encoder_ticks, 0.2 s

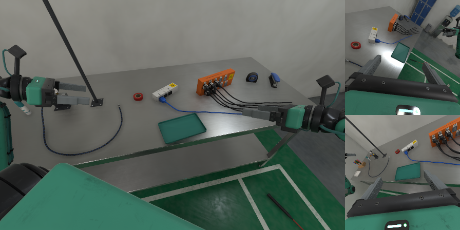R joints 41 44 -30 126 -99 61 15, 533 -94 284, 36 83 -43, 78 -52 -36, 110. L joints -15 44 64 134 -72 90 -6, 359 432 322, 67 -60 -44, -56 -80 23, 110. Torso joints 616. Camera 128 31 608, 64 26 -72, 37 -93 0
2520,2544,1709,3480,920,2740,2223,110,1881,2554,2775,3567,1234,3068,1979,110,616

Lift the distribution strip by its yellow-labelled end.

2520,2543,1708,3480,919,2740,2223,97,1881,2555,2775,3566,1234,3068,1980,104,616
